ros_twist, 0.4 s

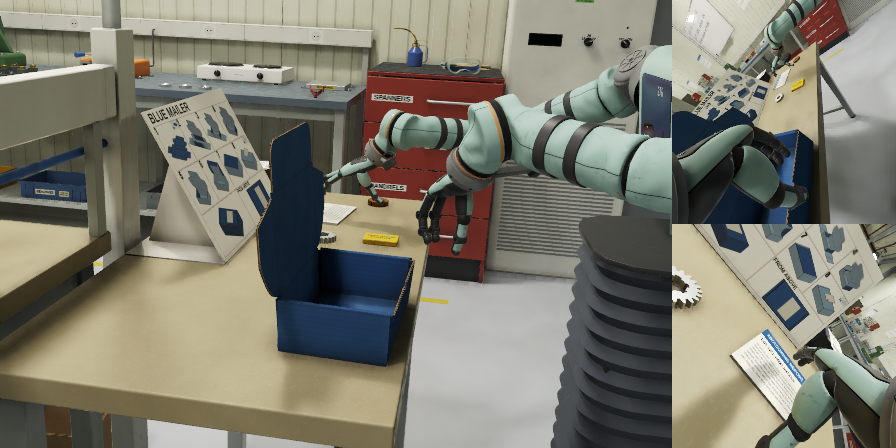R 644 -287 837, 1 -12 -99, 99 -14 3, 81, tips 13 -30 91, 18 108 91, 3 109 93. L 431 266 942, 1 0 -100, -64 77 0, 40, tips 12 -13 105, 18 -66 105, 3 -66 105. Base. Camera 432 1252 1255, 15 -95 -29, -98 -17 4

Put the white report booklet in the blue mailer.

right_twist: {linear: {x: 0.028, y: -0.006, z: 0.002}, angular: {x: -0.01, y: 0.00, z: 0.00}}
right_gripper: {position: 0.081}
right_thumb: {thumb_x: 0.000, thumb_y: 0.000, thumb_z: 0.000}
right_index: {index_x: 0.000, index_y: 0.000, index_z: 0.000}
right_middle: {middle_x: 0.000, middle_y: 0.000, middle_z: 0.000}
left_twist: {linear: {x: 0.000, y: 0.005, z: -0.001}, angular: {x: -0.01, y: 0.00, z: 0.00}}
left_gripper: {position: 0.040}
left_thumb: {thumb_x: 0.000, thumb_y: 0.000, thumb_z: 0.000}
left_index: {index_x: 0.000, index_y: 0.000, index_z: 0.000}
left_middle: {middle_x: 0.000, middle_y: 0.000, middle_z: 0.000}
cmd_vel: {linear: {x: 0.000, y: -0.027}, angular: {z: 0.003}}
